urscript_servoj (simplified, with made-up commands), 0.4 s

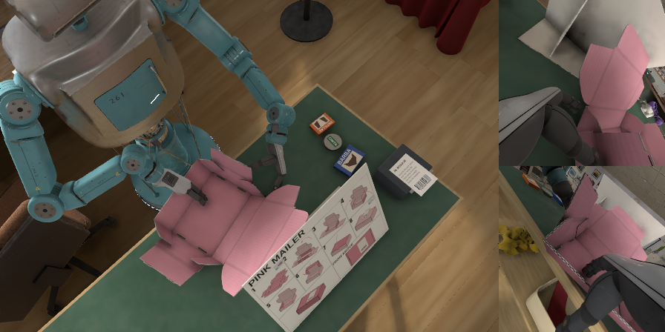R joints 32 33 -64 126 1 -77 54, 402 -67 809, 12 4 -99, 94 32 12, 96, tips 15 -12 123, 21 106 124, 4 106 125. L joints 28 22 -18 84 75 -55 54, 551 99 861, -5 -98 -18, -84 -5 53, 95, tips 14 9 124, 21 -101 126, 4 -101 126. Torso joints 288. Base. Camera 876 -110 1949, -33 20 -92, 68 73 -9
right: servoj([0.5540, 0.5685, -1.1143, 2.1968, 0.0217, -1.3435, 0.9350])
right: rq_move(0)
right: set_thumb([0.015, -0.012, 0.123])
right: set_index([0.021, 0.106, 0.124])
right: set_middle([0.004, 0.106, 0.125])
left: servoj([0.4854, 0.3826, -0.3142, 1.4698, 1.3105, -0.9549, 0.9401])
left: rq_move(4)
left: set_thumb([0.014, 0.009, 0.124])
left: set_index([0.021, -0.101, 0.126])
left: set_middle([0.004, -0.101, 0.126])
set_torso([0.288])
set_base([0.000, 0.000, 0.0000])

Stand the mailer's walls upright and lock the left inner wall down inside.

right: servoj([0.6834, 0.6922, -1.1473, 2.1454, 0.3371, -1.1356, 0.7128])
right: set_index([0.022, 0.106, 0.123])
right: set_middle([0.005, 0.108, 0.126])
left: servoj([0.5408, 0.3617, -0.3719, 1.4953, 1.2461, -1.0281, 1.1023])
left: rq_move(9)
left: set_thumb([0.016, 0.006, 0.125])
left: set_index([0.022, -0.101, 0.126])
